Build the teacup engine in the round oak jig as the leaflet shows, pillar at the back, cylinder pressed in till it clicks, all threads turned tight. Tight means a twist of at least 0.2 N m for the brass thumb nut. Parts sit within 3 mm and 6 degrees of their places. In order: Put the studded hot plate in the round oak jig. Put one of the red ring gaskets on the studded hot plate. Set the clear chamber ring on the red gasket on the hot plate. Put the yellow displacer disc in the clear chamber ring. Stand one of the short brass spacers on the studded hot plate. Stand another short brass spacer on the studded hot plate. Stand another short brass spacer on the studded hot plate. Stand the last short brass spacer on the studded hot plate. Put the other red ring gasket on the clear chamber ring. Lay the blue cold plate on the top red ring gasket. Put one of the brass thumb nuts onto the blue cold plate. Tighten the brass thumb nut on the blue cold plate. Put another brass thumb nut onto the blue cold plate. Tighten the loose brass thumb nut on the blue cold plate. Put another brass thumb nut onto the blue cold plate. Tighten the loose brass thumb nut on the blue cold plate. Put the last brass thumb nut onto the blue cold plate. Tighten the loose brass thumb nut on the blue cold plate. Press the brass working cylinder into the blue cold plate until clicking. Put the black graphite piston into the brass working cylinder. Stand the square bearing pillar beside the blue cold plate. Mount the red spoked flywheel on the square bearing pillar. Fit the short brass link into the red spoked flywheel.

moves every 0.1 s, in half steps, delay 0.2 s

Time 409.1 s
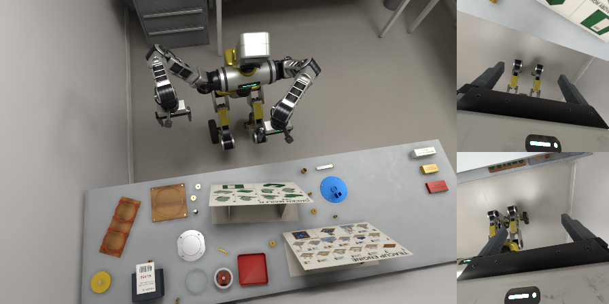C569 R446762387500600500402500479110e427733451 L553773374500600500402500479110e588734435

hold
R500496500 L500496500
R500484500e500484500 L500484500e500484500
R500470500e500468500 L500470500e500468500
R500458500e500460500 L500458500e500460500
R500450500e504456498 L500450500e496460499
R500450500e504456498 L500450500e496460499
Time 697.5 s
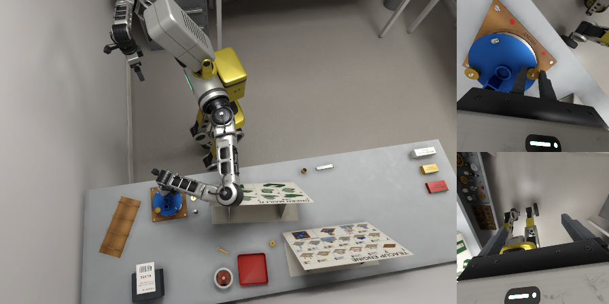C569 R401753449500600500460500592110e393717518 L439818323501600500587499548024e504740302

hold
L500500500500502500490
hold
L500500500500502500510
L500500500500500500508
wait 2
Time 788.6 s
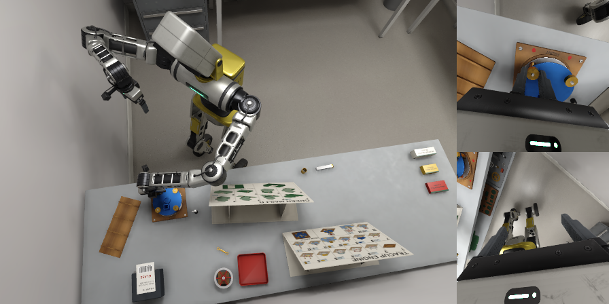C569 R404753403500600500420500560110e363717460 L419818321500600500600500493023e489746324

L500498500502606501500
L500498500500606500500
L500498500499606502500
L500498500502582501500e501494498
L500498500502538501500
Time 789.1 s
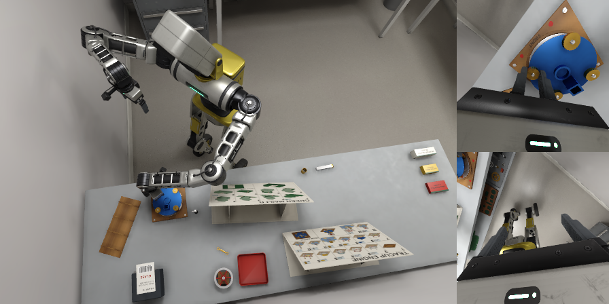C569 R404753403500600500420500560110e363717460 L419818321500600500547500412023e489746324

hold
hold
hold
L500498500500500500510
L500498500500500500508
hold
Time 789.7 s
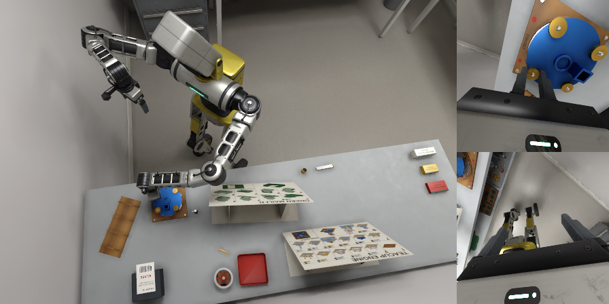C569 R404753403500600500420500560110e363717460 L419818321500600500532500405033e489745324

hold
L502502501502476501500
L502502501500434500500
L500502500500406500500
L500500500500396500500e500500500
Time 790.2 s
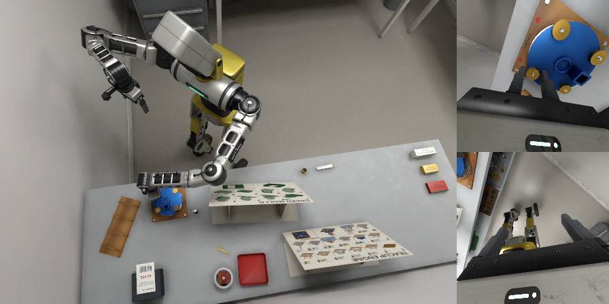C569 R404753403500600500420500560110e363717460 L419818321500600500561500420031e489746323

L501500498501394498500
L500500500501394498500
L499500502500396500500e497500500
L500498500498396499500
L500500500500394500500e498496499
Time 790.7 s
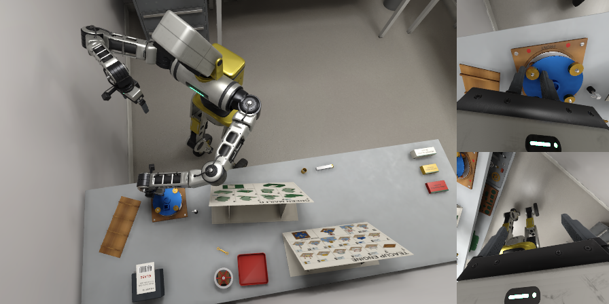C569 R404753403500600500420500560110e363717460 L419818321500600500600500508031e489746324

L500502500500394500500
L500498500501396498500
L500500500501396498500
L500500500500394500500e500498500
L500500500500394500500
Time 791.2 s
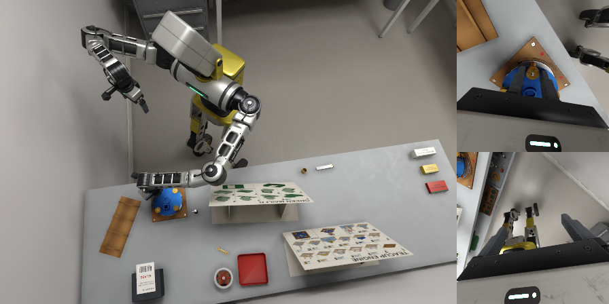C569 R404753403500600500420500560110e363717460 L419818321500600501547499588031e489747324

L500500500500394500500
L500502500501396498500e497498500
L501500498501396498500
L500498500500394500500
L502500501500394500500
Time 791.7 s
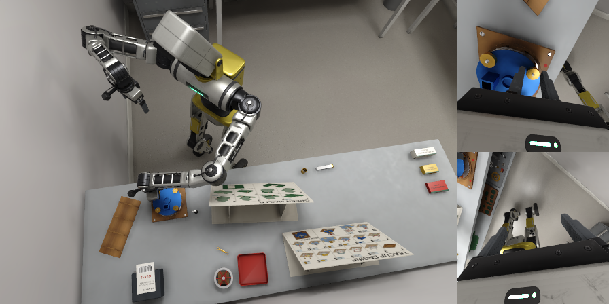C569 R404753403500600500420500560110e363717460 L419818321500600501451499587031e489746324

L500500500501396498500e502498501
L500500500501396498500
L500500500498394499500
L500500500498394499500e500500500
L500500500500396500500
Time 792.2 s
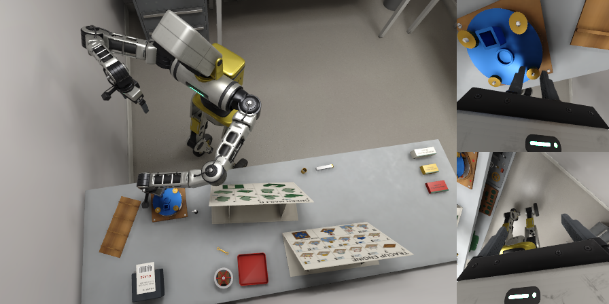C569 R404753403500600500420500560110e363717460 L419818321500600500401500516031e489747324

L500500500500396500500
L500500500500394500500e503498500
L500500500500418500500
L500500500500462500500
hold
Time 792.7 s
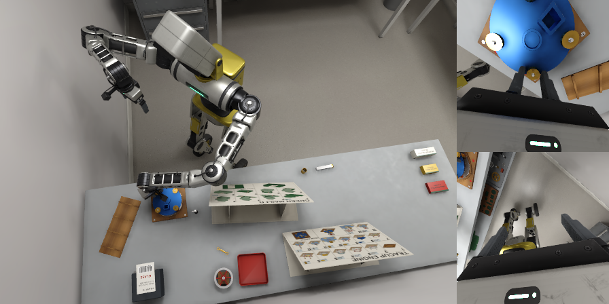C569 R404753403500600500420500560110e363717460 L419818321500600500428500431031e489747324

hold
L500500500500500500485
hold
hold
hold
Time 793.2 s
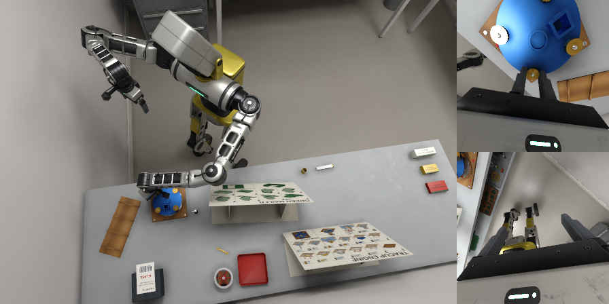C569 R404753403500600500420500560110e363717460 L419818321500600500431500428024e489747324

L500500500500524500500
L500500500500566500490
L500500500500596500500e500496500
L500500500500604500500
L500500500500606500500
L500500500500606500500e500496500
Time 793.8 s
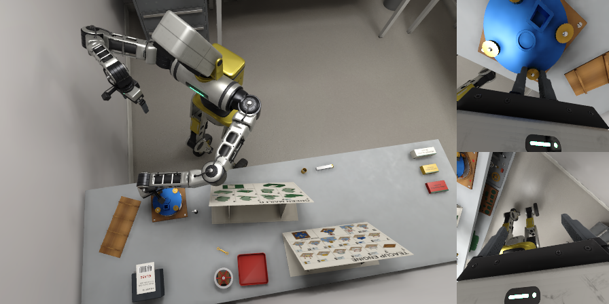C569 R404753403500600500420500560110e363717460 L419818321500600500404500473024e489747324

L502500501502604501500
L502500501502604501500
L502500501500606500500
L502500501502606501500e503496500
L502500501502606501500
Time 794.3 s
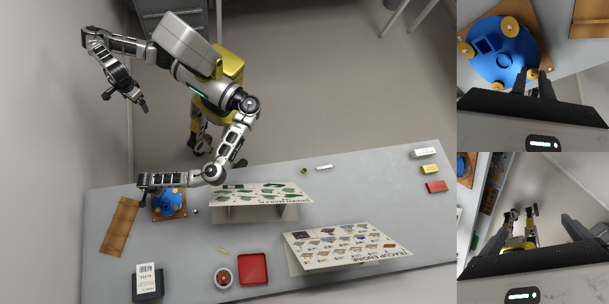C569 R403753403500600500420500560110e363717460 L419818321500600500432500573024e489747324

L502500501500606500500
L503500500502604501500
L503500500502604501500e504496498
L503500500500606500500
L503500500500606500500
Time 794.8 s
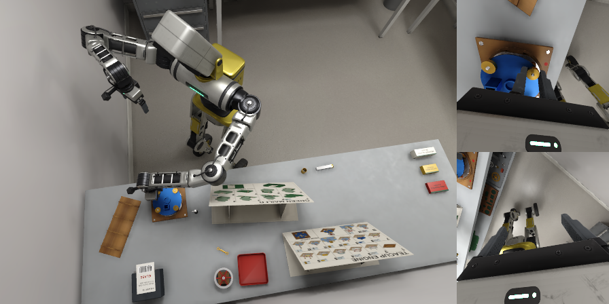C569 R404753403500600500420500560110e363717460 L419818321500600501524500597024e489746324

L501498498500604500500
L501498498500604500500e500496500
L501498498500606500500
L501498498500606500500
L501498498499606502500e504494498
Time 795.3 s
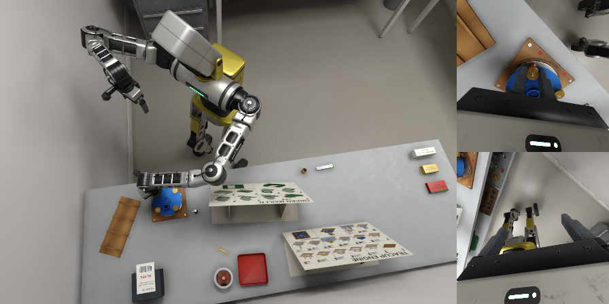C569 R404753404500600500420500560110e363717460 L419818321500600501591500541024e489746324

L501498498499606502500
L501498498500604500500
L501498498500604500500
L500498500500606503500e500494497
L500498500500606503500
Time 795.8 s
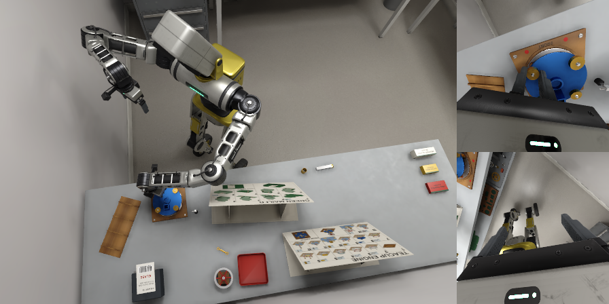C569 R404753403500600500420500560110e363717460 L419818321501600501584500445024e489746324

L500498500502582501500
L500498500502538501500
hold
hold
L500500500500500500510
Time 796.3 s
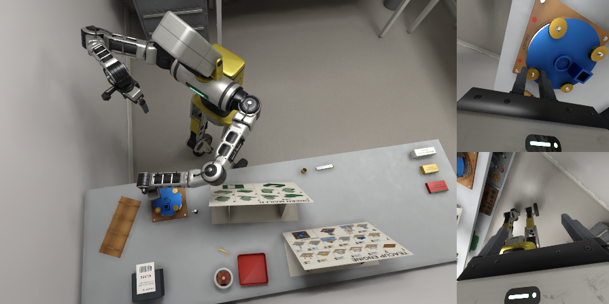C569 R404753403500600500420500560110e363717460 L419818321500600500532500405024e489746324

L500498500500500500507
L500498500
hold
L500502500502494501500
L500502500500456500500
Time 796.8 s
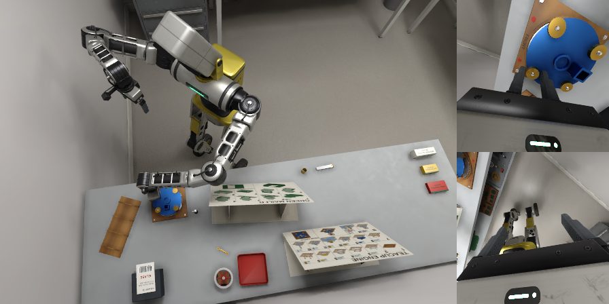C569 R404753403500600500420500560110e363717460 L419818321500600500532500405031e489746324

L500500500500416500500e500496500
L500500500500398500500
L500500500500396500500
L502500501501394498500
L500498500501394498500e497496500
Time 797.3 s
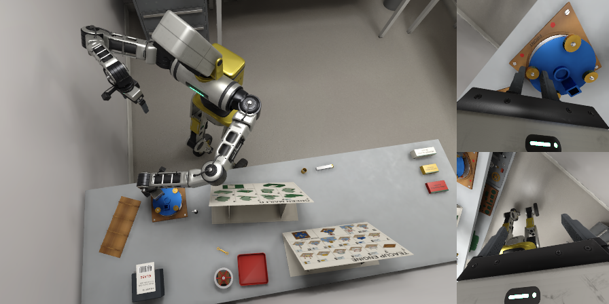C569 R404753404500600500420500560110e363717460 L419818321500600500581500441031e489746324

L500500500500394500500
L499500502498396499500
L500500500501396498500
L500500500500394500500e496496499
L501500498498394499500
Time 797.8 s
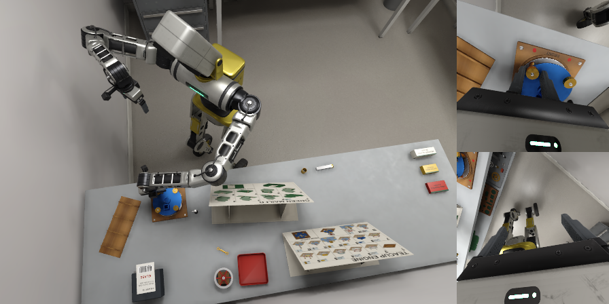C569 R404753403500600500420500560110e363717460 L419818321500600501589500546031e489747324

L500498500500396500500
L500500500500396500500
L500502500501394498500e499498502
L499500502501394498500
L500498500500396500500
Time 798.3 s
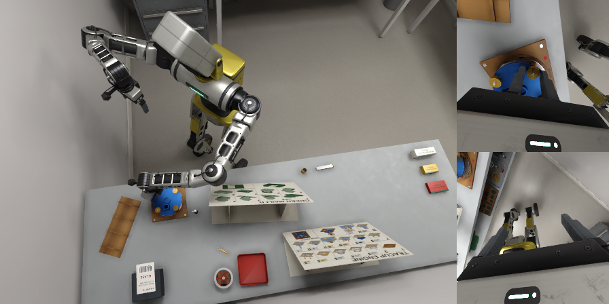C569 R404753403500600500420500560110e363717460 L419818321500600500520500598031e489746324

L500502500500396500500
L500500500500394500500e500498500
L500500500500394500500
L500500500500394500500
L500500500501396498500e497500500
